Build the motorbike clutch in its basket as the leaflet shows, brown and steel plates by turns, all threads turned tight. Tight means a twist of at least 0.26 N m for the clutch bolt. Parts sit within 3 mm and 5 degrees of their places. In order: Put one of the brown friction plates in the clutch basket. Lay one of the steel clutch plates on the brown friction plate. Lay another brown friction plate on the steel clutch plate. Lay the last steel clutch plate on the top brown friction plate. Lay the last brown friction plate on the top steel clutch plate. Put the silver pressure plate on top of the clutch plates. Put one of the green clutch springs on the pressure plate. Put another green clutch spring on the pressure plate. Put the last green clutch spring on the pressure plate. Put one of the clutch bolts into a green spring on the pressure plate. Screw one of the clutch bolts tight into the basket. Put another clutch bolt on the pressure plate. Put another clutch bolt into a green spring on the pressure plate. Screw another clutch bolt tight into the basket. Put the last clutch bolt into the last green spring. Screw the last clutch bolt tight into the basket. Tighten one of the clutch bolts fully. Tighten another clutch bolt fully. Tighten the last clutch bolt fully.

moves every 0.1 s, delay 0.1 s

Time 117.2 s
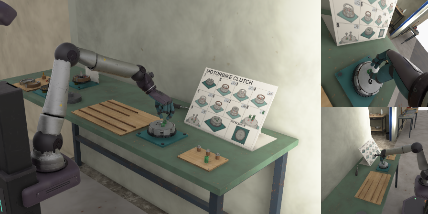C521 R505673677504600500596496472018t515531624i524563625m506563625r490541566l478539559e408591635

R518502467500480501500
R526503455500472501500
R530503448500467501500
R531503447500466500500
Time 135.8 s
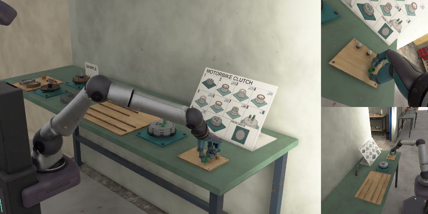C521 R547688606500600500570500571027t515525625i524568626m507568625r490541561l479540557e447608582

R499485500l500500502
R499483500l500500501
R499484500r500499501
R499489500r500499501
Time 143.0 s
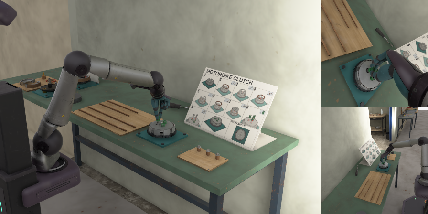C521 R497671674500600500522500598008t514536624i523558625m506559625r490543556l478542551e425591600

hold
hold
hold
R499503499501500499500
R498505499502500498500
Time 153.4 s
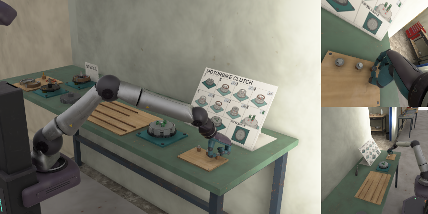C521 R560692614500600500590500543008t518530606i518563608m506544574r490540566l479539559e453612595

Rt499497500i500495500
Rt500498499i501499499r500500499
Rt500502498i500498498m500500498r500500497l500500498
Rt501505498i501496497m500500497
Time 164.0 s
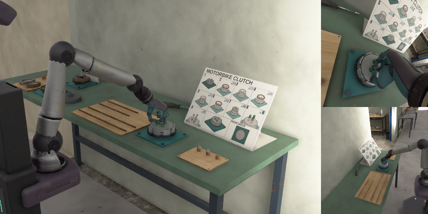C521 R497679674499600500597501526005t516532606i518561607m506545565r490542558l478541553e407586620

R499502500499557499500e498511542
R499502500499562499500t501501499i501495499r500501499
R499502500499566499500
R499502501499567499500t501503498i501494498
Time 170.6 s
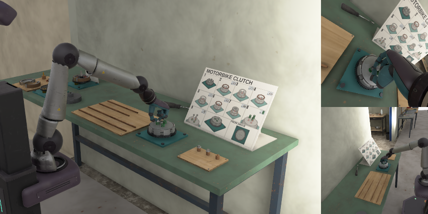C521 R498679674500600500583500556000t517536605i519556607m507544563r490542557l478541551e412586613

R498503499500544500500
R498503499500549499500
R498502499499554499500
R498502499499561499500
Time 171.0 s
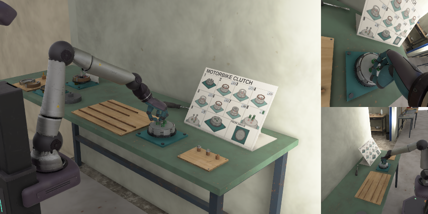C521 R497679674499600500600501509000t517536605i519556607m507545563r490542556l478542551e405586623

R498502499499567499500
R498502500499572499500
R498502500499575499500
R498502501499576499500
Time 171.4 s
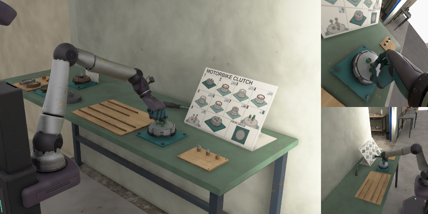C521 R497679674499600500580501440000t517535605i519556608m507545563r490542556l478542551e405592639

R498503502499576500500
R498503502499563500500
R499503501499541500500
R499503501500519500500
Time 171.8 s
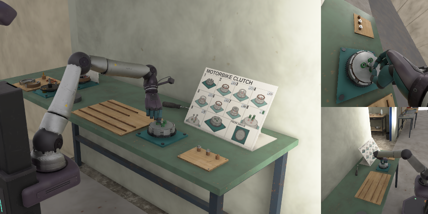C521 R496679674500600500514500401000t517535605i519556608m507545563r490542556l478542551e415605656

hold
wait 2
Rt502507498i501494497
Rt501502499i500498499
Rt500499500i500501500
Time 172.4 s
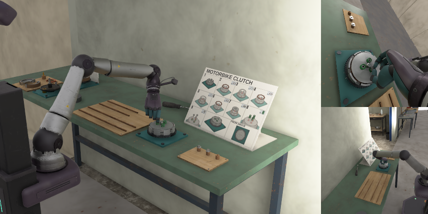C521 R496679674500600500504500400000t517535605i519556608m507545563r490542556l478542551e418608658

Rt500496501i500503500
R500502500
Rt500498500
R500501500500496500500
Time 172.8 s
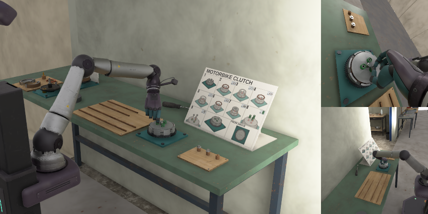C521 R496679674500600500504500400004t517533606i519557607m507545563r490542556l478542551e418608658

R500500499500477500500i499502501
R500499498500455500500t500501500
R500499497500436500500
R501500498500428500500t500501500e467457448
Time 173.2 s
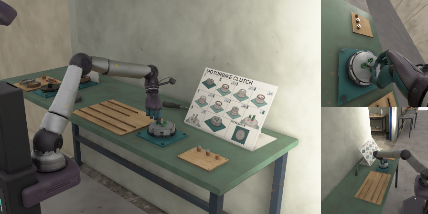C521 R496679674500600500524500403005t517532605i519559607m507545563r490542556l478542551e414605656

R501500499500425500500
R501500499500426500500
R500500499500430499500
R500500499501435499500
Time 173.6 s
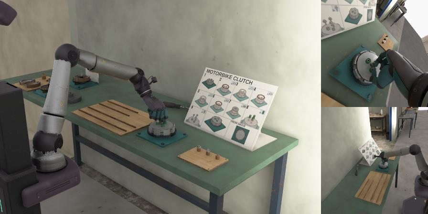C521 R497679674499600500586501450004t517533606i518560608m507545563r490542556l478542551e406592639

R500500500501441499500i501499500
R501500500501448499500
R501500500501454499500
R501500500501457499500i500497499
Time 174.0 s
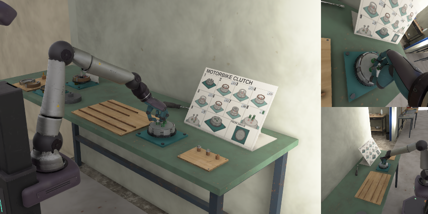C521 R497679674499600499599501516005t517533606i519561609m507545563r490542556l478542551e405587624

R501500500501458499500i500496498
R501500499501458499500
R501500500501458500500
R500500500501454500500i501496498
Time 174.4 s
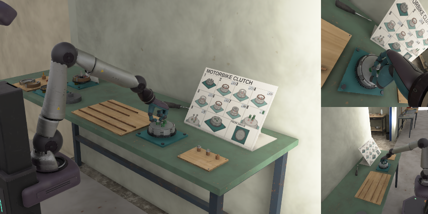C521 R498679674500600499580501560005t517533606i518561608m507545563r490542556l478542551e411586614

R500500501501445501500i501495498
R499500501502436501500
R499499501502429501500
R499499501502426501500i501495498
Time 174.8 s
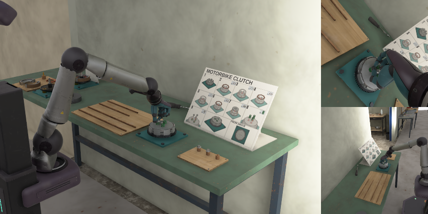C521 R498679675500600498536502593005t517533606i519560608m507545563r490542556l478542551e424590606

R500499500502425501500i501495497
R500500499501425501500i501496498
R499502499501425501500i500502501
R499503499500432501500i499501501m500498511r500498510l501497509
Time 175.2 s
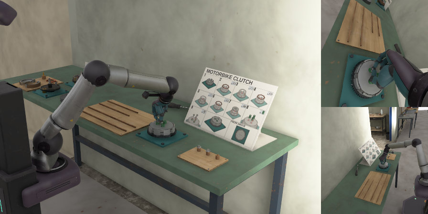C521 R497678676501600500455501589002t517533606i519556606m507545563r490542556l478542551e444602603

R499503498500453502500t501504499i500498499m500498510r500498509l501497508
R500502499499482502500m500499506r500499505l501499505
R501501498499519501500t501504499i500496499m500501499r500501498l500501499
R501501498499547500500t500504499i500495499m500500497r500500497
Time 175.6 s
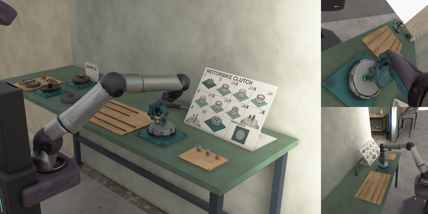C521 R497679676500600501413500549000t517535605i519557607m507543572r490540564l479539558e456614611

R501501497500566500500i501495498m500500497r500500497l500500498
R501502497500573500500t501505498i501493497m500500497r500500497l500500498
R501502497501576500500t501507497m500500497l500501498
R500502496501575500500i501492497m500500497r500501498l501501498
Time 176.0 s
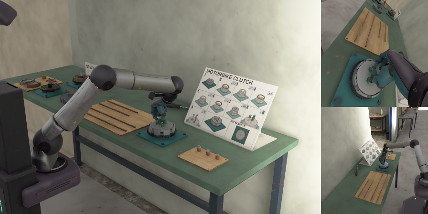C521 R497679675500600500455500589000t517535606i519556607m507543568r490541560l478540555e445603603

R500502496501574500500t501508496i501492496r500501498l501501498
R499503496500570500500t502509496m500501498r500501498l500501498
R499503496500562499500
R498502497500554499500
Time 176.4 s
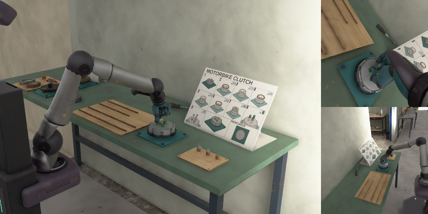C521 R498679675499600499534501594000t517535606i519556607m507544565r490542558l479541553e425590605

R498502497501547499500i502491496m500501498r500501498l500500499
R498503498501544500500
R498503498501543500500
R498503499500543500500
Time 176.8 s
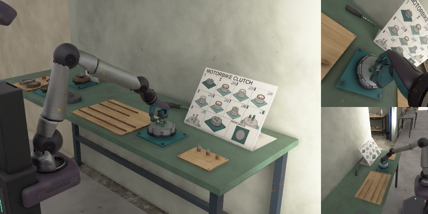C521 R498679674500600500579500561000t518536606i519557608m507545563r490543556l478542551e412586614

R497503499500544500500
R498503500499549500500
R498502500499554499500
R498502500499561499500
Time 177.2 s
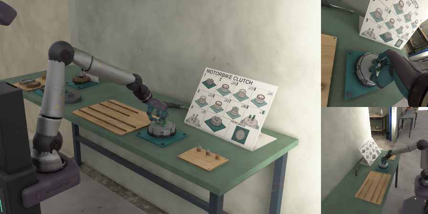C521 R497679674499600501599501516000t518536606i520557608m507545563r490543556l478542551e405586624

R498502500499567499500
R498502501499572499500
R498503501499575499500
R498503502499576500500
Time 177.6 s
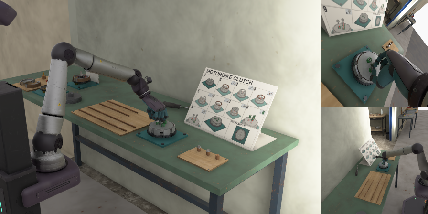C521 R497679674500600501586501449000t518535606i520556608m507545563r490543556l478542551e404592640

R498503502499576500500
R499503502499563501500
R499503502499541501500
hold
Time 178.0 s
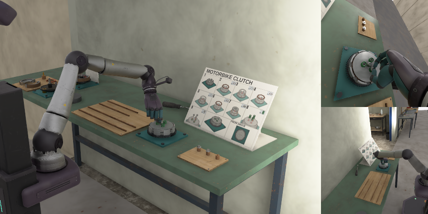C521 R496679674501600500521500402000t517535606i520556608m507545563r490543556l478542551e414605657

hold
hold
hold
Rt501507497i501493496
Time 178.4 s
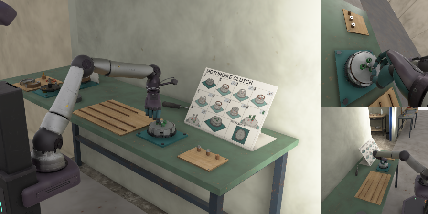C521 R496679674500600499504499400000t517535606i520556608m507545563r490543556l478542551e417609659

Rt500502499i500497499
Rt500499500i500501500
Rt500496501i500503500
Ri500503500
R500502500t500498500
R500502500500496500500
R500501499501477500500t500499500i499502501e486483487
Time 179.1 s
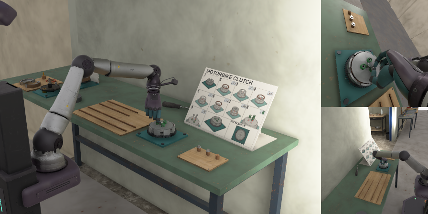C521 R496679674500600499504499400004t517532606i520558607m507545563r490543556l478542551e417609660

R500499498501454500500
R500499498500436500500
R500499498500428500500t500501500i500502501
R500500499500425499500i500502500m500499503r500499502l500499501
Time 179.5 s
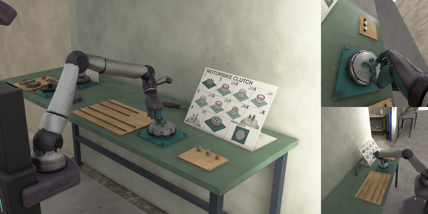C521 R497679674500600500541500409006t517532606i519560608m507545563r490543556l478542551e411601653

R500500499500425499500m500499507r500497503l500500503
R500501500500429499500i499500500r500498506l500500503
R500501500500433499500l500500503
R501500500500440499500m500500503r500500504l501498503
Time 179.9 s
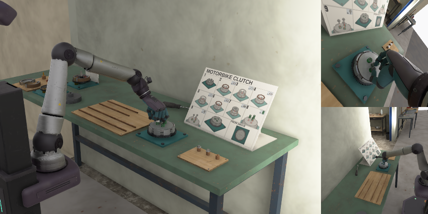C521 R497679674499600500595501468005t517533606i519561608m507544569r490540559l478541554e404590635

R501500499501447499500m500499503r500500503l501498503
R501500500501453499500m500500502l501499503
R501500499501457499500i500499499m500500501
R501500500501458499500r500500501l500500501
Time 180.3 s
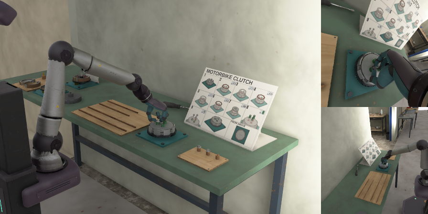C521 R497679674499600499596501529005t517533606i518562608m507543572r490540564l479539557e406586622

R501500500501458499500
R501500500501457500500
R501500500501453500500i501498499
R501500501501444500500
